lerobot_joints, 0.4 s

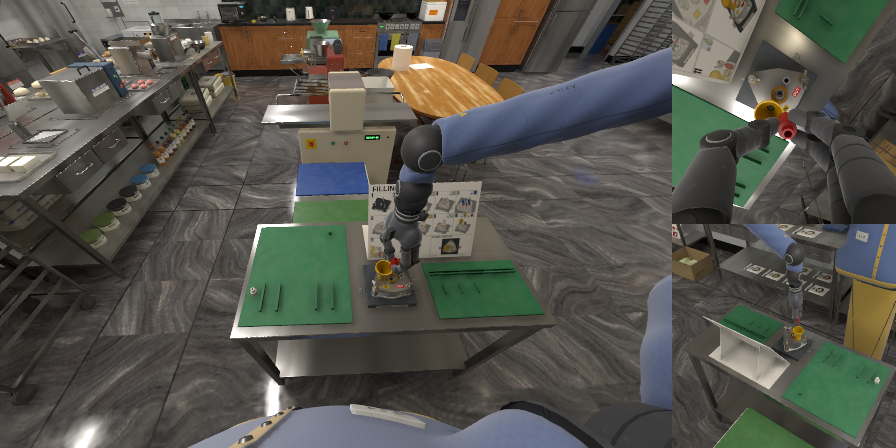R joints 109 41 -120 132 -69 2 -30, 542 -197 207, -5 0 -100, -88 -46 5, 10, tips 0 -16 176, 15 14 177, -15 19 178. Torso joints 873. Base. Camera 136 -9 808, 68 -2 -73, -3 -100 0
{"j1.pos": 109.3, "j2.pos": 41.4, "j3.pos": -119.8, "j4.pos": 132.4, "j5.pos": -68.7, "j6.pos": 2.2, "j7.pos": -30.5, "grip.pos": 7, "thumb_x.pos": 0.0, "thumb_y.pos": -15.8, "thumb_z.pos": 175.7, "index_x.pos": 15.2, "index_y.pos": 14.4, "index_z.pos": 177.2, "middle_x.pos": -15.2, "middle_y.pos": 18.7, "middle_z.pos": 177.6, "t1.pos": 872.5, "forward.pos": 0.0, "left.pos": 0.0, "turn_left.pos": 0.0}

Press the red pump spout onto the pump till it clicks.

{"j1.pos": 105.6, "j2.pos": 44.8, "j3.pos": -123.6, "j4.pos": 128.1, "j5.pos": -66.8, "j6.pos": -2.4, "j7.pos": -40.5, "grip.pos": 0, "thumb_x.pos": 0.0, "thumb_y.pos": 10.5, "thumb_z.pos": 162.2, "index_x.pos": 15.2, "index_y.pos": -6.4, "index_z.pos": 167.3, "middle_x.pos": -15.2, "middle_y.pos": -5.7, "middle_z.pos": 167.2, "t1.pos": 872.8, "forward.pos": 0.0, "left.pos": 0.0, "turn_left.pos": 0.0}
